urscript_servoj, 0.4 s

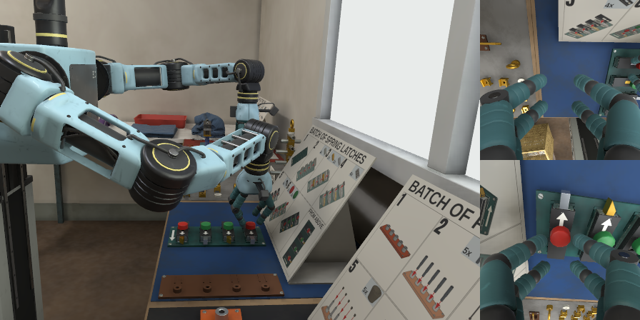R joints 59 15 -65 79 -113 88 47, 501 2 57, -4 24 -97, -99 -15 0, 28, tips 18 -22 131, 19 22 131, -19 20 131, -19 -20 131. L joints 93 45 -87 94 -88 95 -40, 507 197 189, 0 -1 -100, 0 -100 1, 30, tips 19 23 131, 19 -23 131, -19 -23 131, -19 23 131. Torso joints 665. Base. Camera 371 -888 419, 11 97 -24, 99 -10 4
servoj([1.0351, 0.2637, -1.1278, 1.3732, -1.9741, 1.5418, 0.8117]) # right
rq_move(191) # right
set_thumb([0.018, -0.022, 0.131]) # right
set_index([0.019, 0.022, 0.131]) # right
set_middle([-0.019, 0.020, 0.131]) # right
set_ring([-0.019, -0.020, 0.131]) # right
servoj([1.6194, 0.7818, -1.5125, 1.6419, -1.5306, 1.6529, -0.7045]) # left
rq_move(187) # left
set_thumb([0.019, 0.023, 0.131]) # left
set_index([0.019, -0.023, 0.131]) # left
set_middle([-0.019, -0.023, 0.131]) # left
set_ring([-0.019, 0.023, 0.131]) # left
set_torso([0.665])
set_base([0.000, 0.000, 0.0000])

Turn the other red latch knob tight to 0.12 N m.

servoj([1.1595, 0.1448, -1.2349, 1.1271, -1.8236, 1.7030, -0.3180]) # right
set_middle([-0.019, 0.021, 0.131]) # right
set_ring([-0.019, -0.022, 0.131]) # right
set_thumb([0.019, 0.024, 0.131]) # left
set_middle([-0.019, -0.024, 0.131]) # left
set_base([0.000, 0.000, -0.0001])
